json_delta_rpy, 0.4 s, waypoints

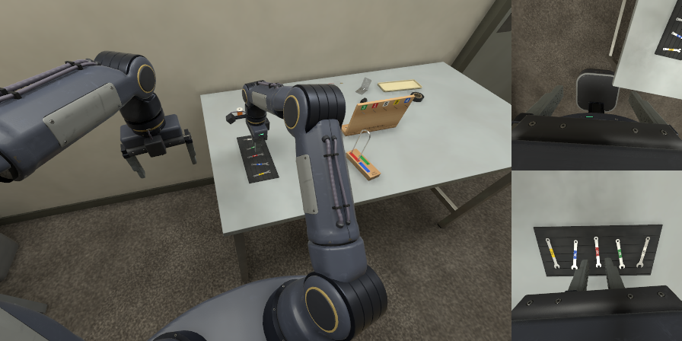R 616 -246 64, 0 0 -100, 100 -5 0, 26. L 443 45 265, 0 0 -100, 0 -100 0, 110. Base. Camera 44 -27 680, 58 -22 -78, -35 -94 0

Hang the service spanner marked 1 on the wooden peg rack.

{"right": {"position": {"x": 0.6, "y": 1.4, "z": -26.2}, "rotation": {"roll": -0.1, "pitch": -0.2, "yaw": 0.0}, "grip": 0.16}, "left": {"position": {"x": 0.1, "y": -0.1, "z": -0.1}, "rotation": {"roll": 0.0, "pitch": -0.1, "yaw": 0.0}}, "base": {"forward": -0.1, "left": -0.2, "turn_left": 0.0}}
